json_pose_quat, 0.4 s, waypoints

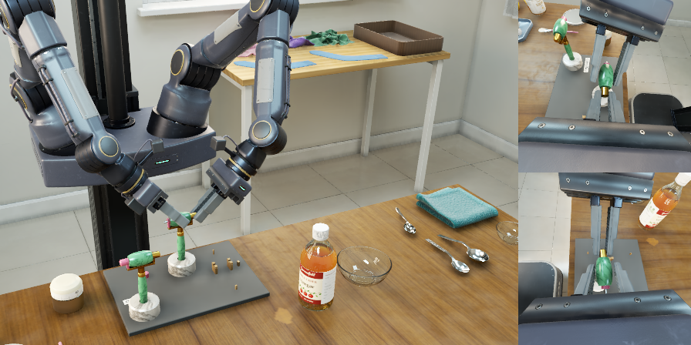R 501 -1 139, 17 65 -74, 98 -1 22, 32. L 501 42 140, -1 -72 -69, -100 1 0, 11. Base. Camera 1553 -327 794, -81 39 -45, 43 90 2
{"right": {"position": [0.501, -0.001, 0.139], "rotation": [0.171, -0.634, -0.683, -0.321], "gripper": 0.032}, "left": {"position": [0.501, 0.042, 0.140], "rotation": [0.277, 0.648, -0.654, 0.275], "gripper": 0.011}, "base": [0.000, 0.000, 0.000]}

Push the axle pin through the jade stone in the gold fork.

{"right": {"position": [0.501, 0.000, 0.139], "rotation": [0.171, -0.634, -0.682, -0.321], "gripper": 0.040}, "left": {"position": [0.502, 0.043, 0.140], "rotation": [0.275, 0.651, -0.651, 0.277], "gripper": 0.026}}
